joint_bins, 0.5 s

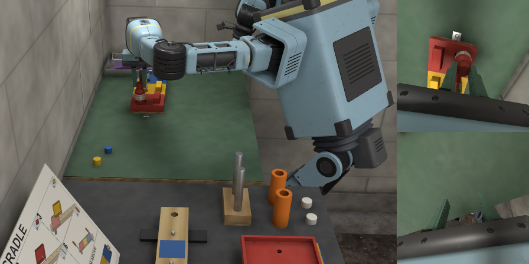R joints 120 -9 -85 111 -100 92 -95, 300 141 141, 21 15 -97, 57 -82 0, 54. L joints 125 72 -98 102 -87 90 -17, 473 435 109, -1 0 -100, 73 69 0, 23. Torso joints 409. Base. Camera -816 1535 898, 58 -64 -50, -73 -68 3

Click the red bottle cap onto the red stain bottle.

128 128 128 128 128 128 128 126 125 128 128 128 127 125 128 0 128 128 128 128
